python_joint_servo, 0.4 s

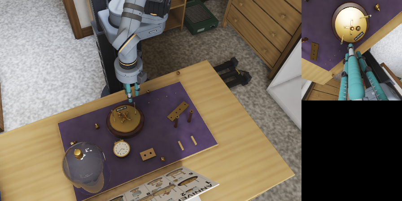R joints -53 93 29 98 -17 62 -55, 439 -121 115, 0 -1 -100, -3 -100 1, 31. Torso joints 730. Base. Camera 1005 -293 975, -49 23 -84, 41 91 0
arm.servo_j([-0.925, 1.632, 0.501, 1.713, -0.302, 1.084, -0.965])
arm.gripper.move(0.031)
torso.move(0.730)
base.move(0.000, 0.000, 0.000)

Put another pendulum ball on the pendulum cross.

arm.servo_j([-1.223, 1.791, 0.466, 1.933, -0.244, 0.872, -0.566])
